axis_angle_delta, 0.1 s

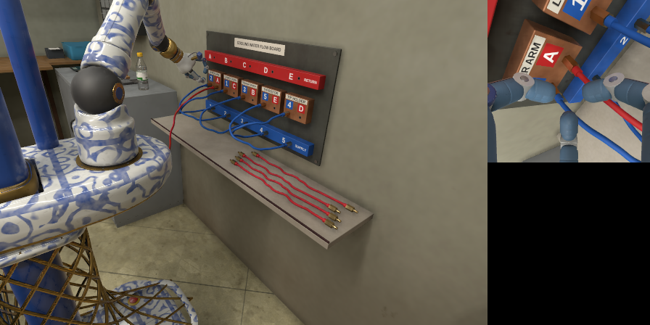R 593 423 1048, 79 1 -61, -61 -1 -79, 28, tips 0 -22 132, 19 11 133, -19 11 132. Base. Camera -92 -741 1314, 56 69 -46, 79 -61 4

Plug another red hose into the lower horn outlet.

position: 0.0 0.0 0.0; gripper: 2.8; thumb: 0.0 0.1 0.0; index: 0.1 0.0 0.0; middle: -0.1 0.0 0.1
base: 0.0 -1.0 0.0
